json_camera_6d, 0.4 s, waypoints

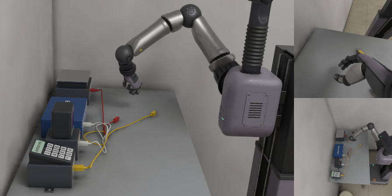R -76 -42 1688, -42 40 82, 78 61 10, 22, tips 13 22 104, 20 57 105, 5 57 105, -8 34 55. Base. Camera 649, 6 -93 -35
{"arm": {"position": [-0.076, -0.042, 1.688], "rotation": [0.460, -0.683, 0.568, 0.782, 0.614, 0.105], "gripper": 0.022, "thumb": [0.013, 0.022, 0.104], "index": [0.020, 0.057, 0.105], "middle": [0.005, 0.057, 0.105], "ring": [-0.008, 0.034, 0.055]}, "base": [0.000, 0.000, 0.000]}

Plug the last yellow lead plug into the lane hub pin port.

{"arm": {"position": [-0.018, -0.013, 1.643], "rotation": [0.458, -0.695, 0.555, 0.889, 0.340, -0.307], "gripper": 0.022, "thumb": [0.013, 0.022, 0.104], "index": [0.020, 0.057, 0.105], "middle": [0.005, 0.057, 0.105], "ring": [-0.008, 0.034, 0.055]}, "base": [0.000, 0.000, 0.000]}
